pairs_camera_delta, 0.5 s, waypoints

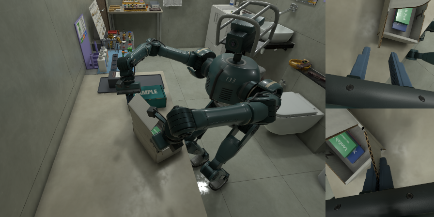R -153 -5 888, 8 95 31, -100 8 2, 2. L 3 123 626, -20 43 88, 82 -42 39, 34. Base. Camera 1525, 2 -76 -65

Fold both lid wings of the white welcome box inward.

R: position x=+0 y=+0 z=+0 rotation rx=-0.1 ry=+0.2 rz=+0.0 grip=-2 | L: position x=-2 y=+3 z=+5 rotation rx=-0.3 ry=+0.3 rz=-0.6 | base forward=+0 left=+0 turn_left=+0.0
